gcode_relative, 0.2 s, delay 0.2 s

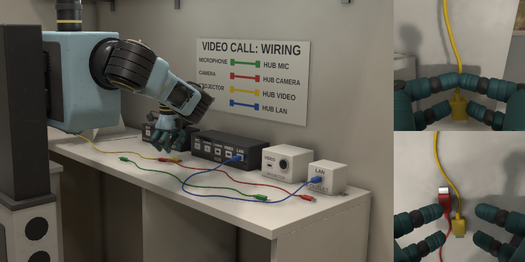R 449 112 885, 0 0 -100, 97 22 0, 31, tips 19 -24 109, 19 24 109, -19 23 109, -19 -23 109. L 328 534 888, 0 0 -100, -100 0 0, 0, tips 19 5 108, 19 -6 109, -19 -16 108, -19 15 107. Base. Camera -564 -1172 1297, 65 73 -20, 75 -66 0

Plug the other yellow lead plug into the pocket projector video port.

T1 G91 G1 X7.0 Y2.4 Z-3.4 A0.0 B0.0 C0.0 S31.4
T2 G91 G1 X0.0 Y0.0 Z0.0 A0.0 B0.0 C0.0 S0.4
